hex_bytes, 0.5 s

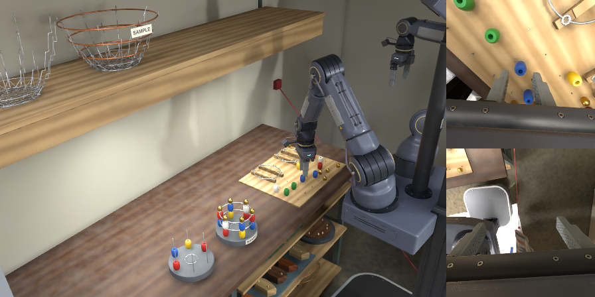R 723 615 1658, 0 100 0, 73 0 69, 110. L 300 928 1457, 0 100 0, -12 0 99, 36. Base. Camera 993, -2 48 87, 100 4 0

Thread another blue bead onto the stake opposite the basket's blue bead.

8027FE80080080080000080A8079A2800800800AB4800800800
